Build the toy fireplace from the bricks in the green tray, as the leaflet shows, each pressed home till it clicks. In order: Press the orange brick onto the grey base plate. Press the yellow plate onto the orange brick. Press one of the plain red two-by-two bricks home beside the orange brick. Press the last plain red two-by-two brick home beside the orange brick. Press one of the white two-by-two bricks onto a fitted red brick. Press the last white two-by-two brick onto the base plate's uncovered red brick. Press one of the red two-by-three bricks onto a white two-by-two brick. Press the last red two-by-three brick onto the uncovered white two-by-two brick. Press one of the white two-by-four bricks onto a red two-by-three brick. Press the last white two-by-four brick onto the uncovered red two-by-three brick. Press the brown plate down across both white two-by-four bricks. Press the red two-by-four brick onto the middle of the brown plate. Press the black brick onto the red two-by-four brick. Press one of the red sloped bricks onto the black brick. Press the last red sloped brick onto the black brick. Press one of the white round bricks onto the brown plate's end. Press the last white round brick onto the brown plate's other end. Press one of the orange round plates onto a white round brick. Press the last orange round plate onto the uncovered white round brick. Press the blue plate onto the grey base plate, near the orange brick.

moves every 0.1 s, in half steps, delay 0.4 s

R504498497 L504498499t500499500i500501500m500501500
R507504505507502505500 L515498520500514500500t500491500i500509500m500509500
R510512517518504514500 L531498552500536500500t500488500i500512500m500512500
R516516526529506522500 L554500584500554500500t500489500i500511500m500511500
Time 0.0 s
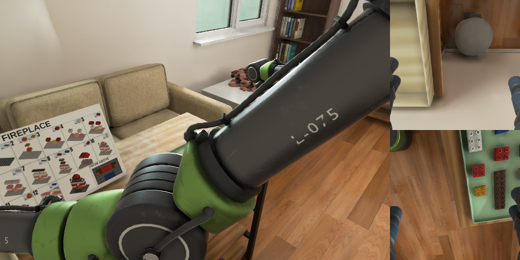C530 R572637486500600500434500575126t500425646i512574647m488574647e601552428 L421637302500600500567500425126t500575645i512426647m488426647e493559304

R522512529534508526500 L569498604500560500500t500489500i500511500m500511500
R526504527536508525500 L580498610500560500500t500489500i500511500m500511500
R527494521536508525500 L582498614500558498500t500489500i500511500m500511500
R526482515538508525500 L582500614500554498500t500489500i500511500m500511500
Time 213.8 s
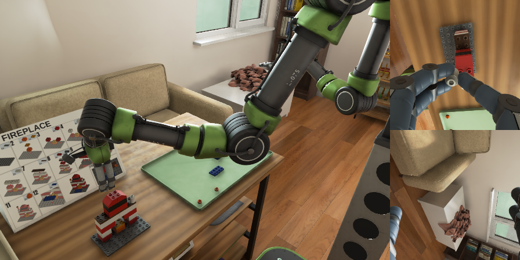C530 R594621594456550574466414538126t500425646i512574647m488574647e644597481 L439636402506600496444506582004t500511645i512491646m488489647e532591398

L506552501
hold
hold
hold
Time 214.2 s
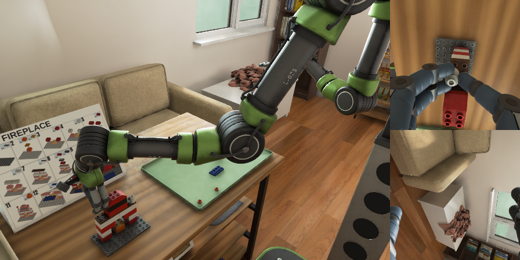C530 R594621594456550574466414538126t500425646i512574647m488574647e644597481 L435653399508600496428508569004t500511645i512491646m488489647e529589397

L502500500
hold
Li500506498m500511496
L502500500
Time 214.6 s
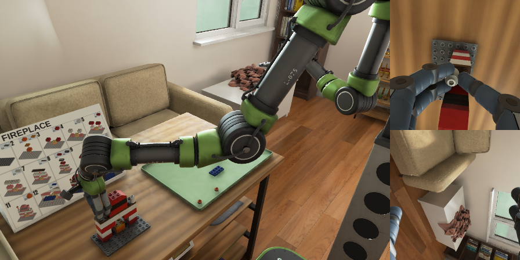C530 R594621594456550574466414538126t500425646i512574647m488574647e644597481 L435658399507600496427508568004t500511645i512491646m488489647e530590397

L502502502
L504504501
L504504501
L502504500
L502504500
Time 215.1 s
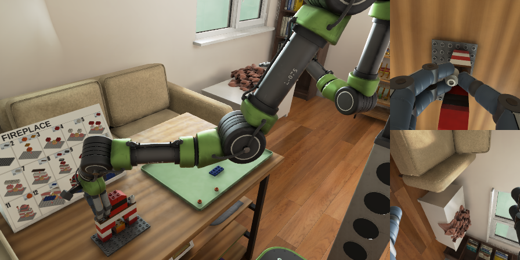C530 R594621594456550574466414538126t500425646i512574647m488574647e644597481 L435658399507600496427508568004t500511645i512491646m488490647e530590397

L502504500
L504508499
L504510499
L504512499
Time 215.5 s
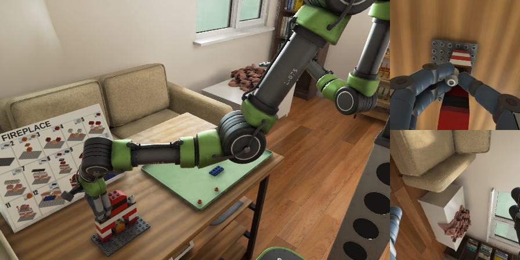C530 R594621594456550574466414538126t500425646i512574647m488574647e644597481 L436659399507600496427508568004t500511645i512491646m488490647e530590397

L504514499
L504516499
L506518499
hold
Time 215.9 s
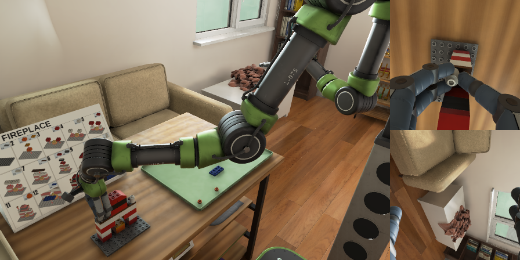C530 R594621594456550574466414538126t500425646i512574647m488574647e644597481 L435660399506600496427508568003t500511645i512491646m488490647e530590397

Lt500493498i500507497m500511495
hold
hold
L506510497t500497499i500504499m500506498
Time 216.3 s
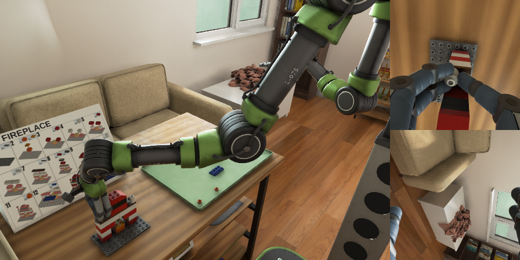C530 R594621594456550574467414538126t500425646i512574647m488574647e644597481 L435660399505600496427507568003t500510644i512490646m488489647e529589397

L504504497t500501500i500500501m500500501
L504502497t500502500i500498500m500499500
L504500497t500503500i500497500m500497500
L504488499t500504500i500496499m500496499
L504478499t500508501i500492500m500493500
L502476500t500508501i500492500m500493499
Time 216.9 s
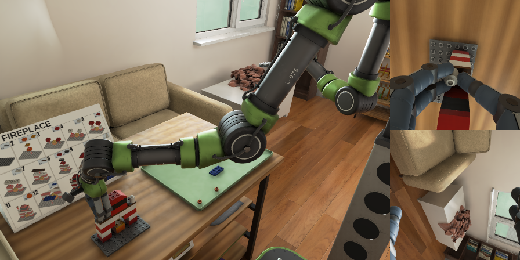C530 R594621594456550574467414538126t500425646i512574647m488574647e644597481 L435660399506600496427507568004t500510644i512490647m488488647e530590397

Lt500505501i500495501m500496500
Lm500499500
hold
L502498500i500501500
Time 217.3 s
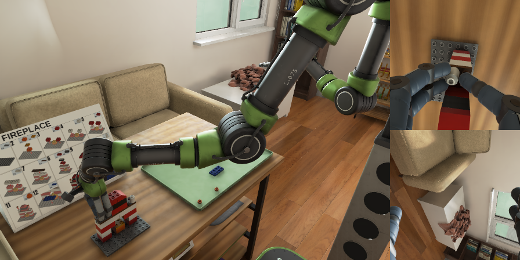C530 R594621594456550574466414538126t500425646i512574647m488574647e644597481 L436659399506600496427508568013t500515644i512485646m488484647e530590397

hold
Lt500503501i500498501m500498501
Lt500516505i500484504m500485504
Lt500531505i500467504m500468504
Lt500542501i500453500m500453500
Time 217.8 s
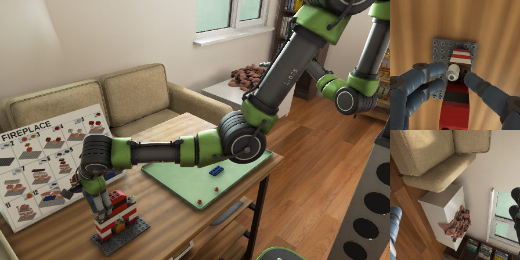C530 R594621594456550574466414538126t500425646i512574647m488574647e644597481 L435658399507600496427508568022t500520645i512481647m488480647e530590397

Lt500538496i500464497m500463497
Lt500526495i500476495m500475495
hold
hold
hold
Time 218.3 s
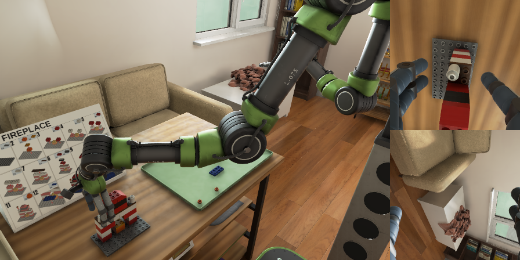C530 R594621594456550574466414538126t500425646i512574647m488574647e644597481 L436657399507600496427508568081t500549651i512450652m488451652e530590398

L506476499500506502500t500492500i500507500m500508500
L508452501500510502500t500488500i500511500m500512500
L515432506501516504500i500510499
L522428513501518504500t500490499i500509499m500509499
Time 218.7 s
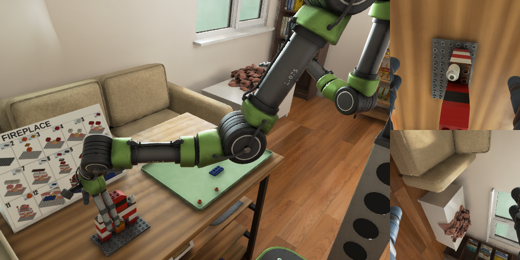C530 R594621594456550574466414538126t500425646i512574647m488574647e644597481 L436658399507600496427508568126t500575646i512427647m488426647e530590397

L535438523502522502500t500490499i500510499m500510499
L547450532502524498500t500489500i500512500m500511500
L562470540501528496500t500489500i500512500m500512500
L568486543501530496500t500488497i500512496m500512497
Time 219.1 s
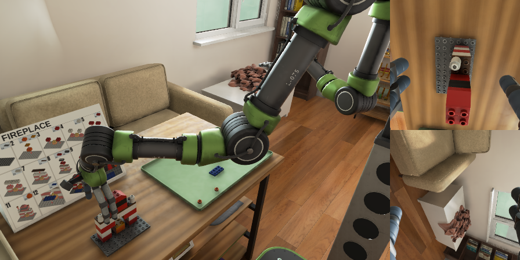C530 R594621594456550574466414538126t500425646i512574647m488574647e644597481 L437650400504600495432506573108t500563646i512438647m488438647e532590398

L573502545501530496500t500489493i500512492m500512493
L573508545501530496500t500487487i500513485m500513486
L573514547501530496500t500488487i500512488m500512487
L573516547501530496500t500489490i500511492m500510491
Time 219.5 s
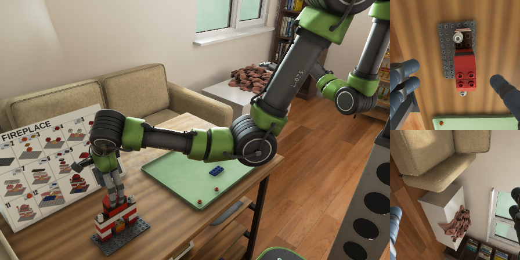C530 R594621594456550574466414538126t500425646i512574647m488574647e644597481 L445642406504600495443506582081t500550646i512452646m488452647e537593399

L573516547502530498500t500489495i500510497m500510496
L571516545502532498500t500491498i500511499m500510499
L571516545502532500500t500496500i500501500m500502500
L573516545502532500500t500497499i500502499m500502499
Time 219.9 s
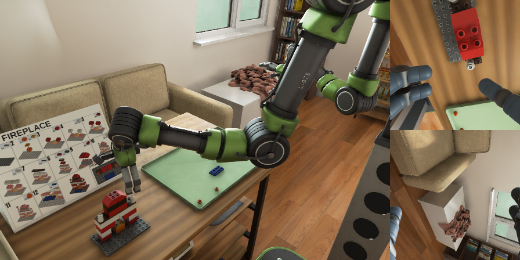C530 R594621594456550574466414538126t500425646i512574647m488574647e644597481 L457644414505600495459507591047t500533632i512469632m488469633e546595401

L573516545502530500500t500497500i500503500m500503500
L573516545502532500500t500495500i500505500m500505500
L571514545502532500500
L571514545502532500500t500499500i500501500m500501500
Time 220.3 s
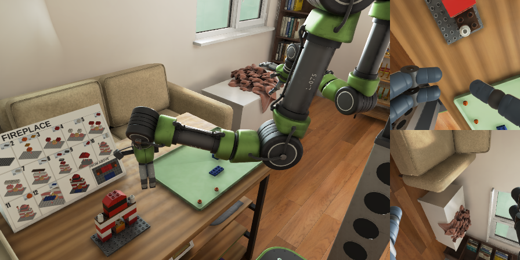C530 R594621594456550574466414538126t500425646i512574647m488574647e644597481 L469647422505600495477506597030t500524629i512477631m488477631e555597402

L571516545502532500500t500497499i500503499m500503499
L571516545504532499500t500499500i500501500m500501500
L571516545504532499500t500497499i500502499m500503499
L573516545504532497500t500501501i500499501m500500501
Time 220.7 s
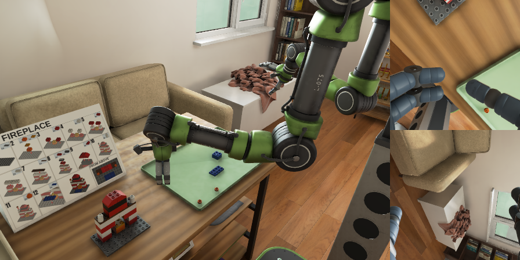C530 R594621594456550574466414538126t500425646i512574647m488574647e644597481 L481649430504600494496506600022t500520629i512481630m488481630e564597401

L572516543502534498500t500498500i500502500m500501500
L572514543504534497500t500501501i500499501m500499501
L571514545504534499500t500500501i500501500m500501500
L571516545506534497500
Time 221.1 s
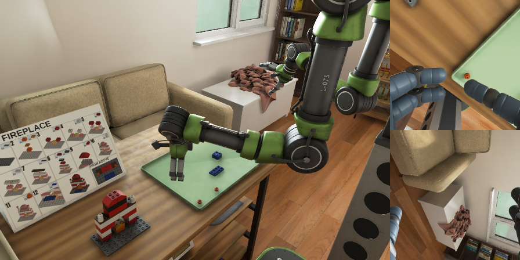C530 R594621594456550574466414538126t500425646i512574647m488574647e644597481 L493652438502600495515505599018t500518629i512483630m488483630e572597400

L571518545506534497500
L570520543506534497500
L566526543506534497500
L562532542506532497500
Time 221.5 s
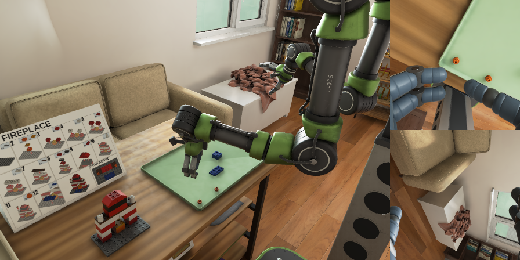C530 R594621594456550574466414538126t500425646i512574647m488574647e644597481 L504655444502600496532503595018t500518629i512483630m488483631e577597397

L557544537506528497500
L550556529504524499500
L541564519502520502500
L530568512503516504500
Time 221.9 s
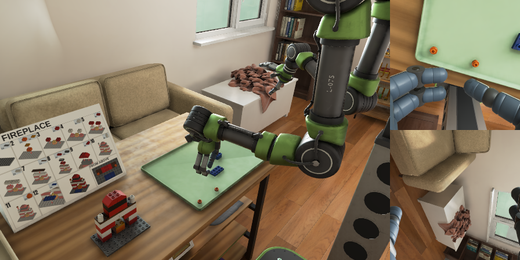C530 R594621594456550574467414538126t500425646i512574647m488574647e644597481 L517659454503600498553500585018t500518630i512483630m488484630e579596394

L519564506503512504500
L509554505503510506500
L504536501
hold
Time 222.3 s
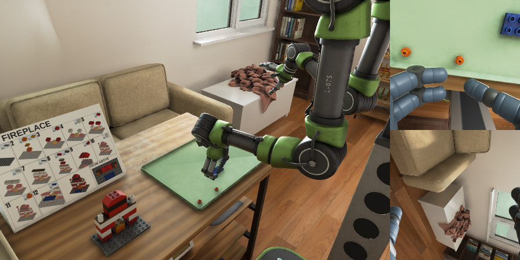C530 R594621594456550574466414538126t500425646i512574647m488574647e644597481 L525669459503600499565499576018t500518630i512483630m488484630e578596392

hold
hold
hold
L500530500
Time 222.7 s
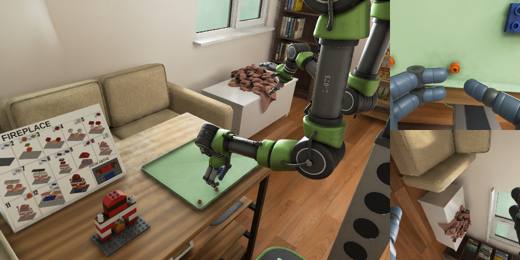C530 R594621594456550574466414538126t500425646i512574647m488574647e644597481 L527677460500600500569500573018t500518630i512483630m488484630e577597393

L500556500
L500558500
L500536498
hold
L500504498
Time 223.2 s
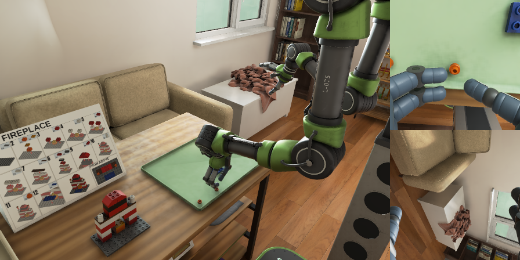C530 R594621594456550574467414538126t500425646i512574647m488574647e644597481 L527679460500600500569500573018t500518630i512483630m488484630e577597393

hold
Lt500495499i500504500m500504500
Lt500495500i500505500m500505500
Lt500495500m500505500
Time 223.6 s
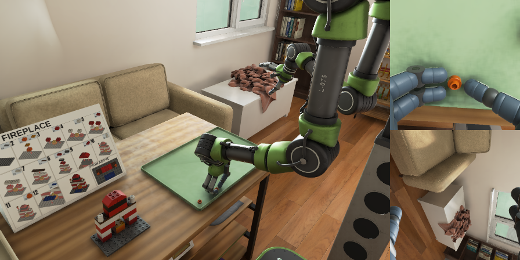C530 R594621594456550574466414538126t500425646i512574647m488574647e644597481 L527686460500600500569500573018t500518630i512483630m488484630e575597395

Lt500495500i500505500m500505500
L502500498t500495500i500505500m500505500
Lt500501500i500505500m500499500
Lt500499499i500501499m500501499
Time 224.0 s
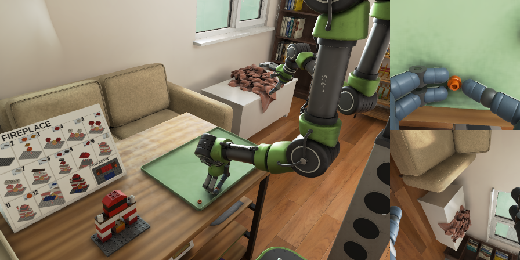C530 R594621594456550574467414538126t500425646i512574647m488574647e644597481 L527687460500600500569500573011t500515629i512486630m488486631e574597395

hold
hold
hold
L502498498
